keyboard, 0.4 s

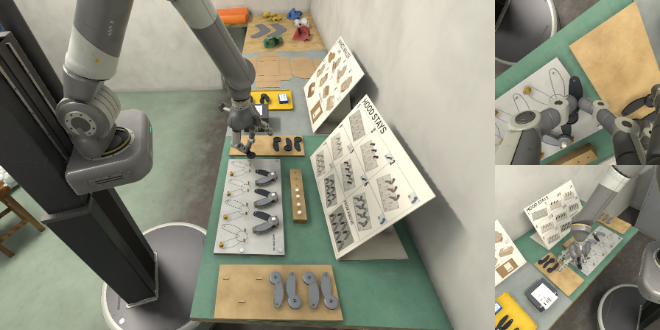R -40 604 747, 3 100 3, 64 -4 77, 0, tips 0 -13 176, 30 111 167, 0 11 178, -30 111 168. Base. Camera 1485, -4 68 73, 100 6 0

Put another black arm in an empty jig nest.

> a21 f24 s24 q10 x1
